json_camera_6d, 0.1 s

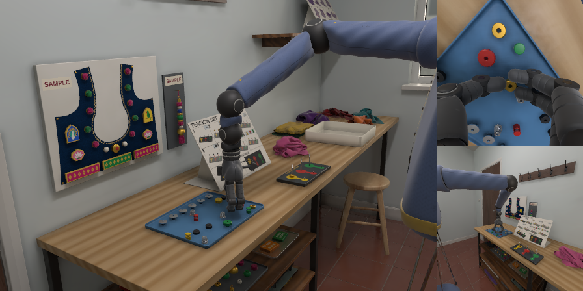R 49 213 1328, 4 96 26, 18 25 -95, 7, tips 0 -17 158, 15 6 159, -15 18 160. Camera 581, -4 -96 -26
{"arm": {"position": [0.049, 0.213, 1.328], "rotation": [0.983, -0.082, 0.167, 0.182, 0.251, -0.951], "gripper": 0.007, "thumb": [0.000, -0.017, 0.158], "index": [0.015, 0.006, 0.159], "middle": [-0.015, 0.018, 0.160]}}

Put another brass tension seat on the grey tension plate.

{"arm": {"position": [0.052, 0.184, 1.326], "rotation": [0.985, -0.086, 0.148, 0.165, 0.251, -0.954], "gripper": 0.000, "thumb": [0.000, -0.015, 0.157], "index": [0.015, 0.005, 0.159], "middle": [-0.015, 0.014, 0.159]}}
